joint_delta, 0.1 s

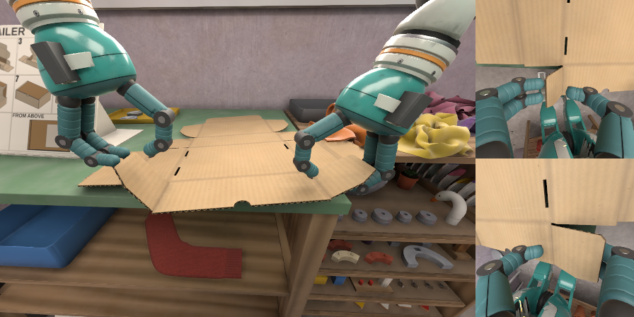R joints 75 66 -66 117 -88 66 -27, 407 -122 888, -2 36 -93, 2 -93 -36, 29, tips 0 -24 130, 12 22 131, -12 22 130. L joints 104 68 -93 118 -80 61 -21, 409 137 923, 0 -20 -98, 2 -98 20, 30, tips 0 24 130, 12 -22 130, -12 -23 130. Torso joints 464. Base. Head 0 29. Camera 198 0 1039, 88 0 -48, 0 -100 0

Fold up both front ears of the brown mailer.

R500509501485511511478500i500500500m500500500 L429553508501507424417499i500500500m500501500 B500500500
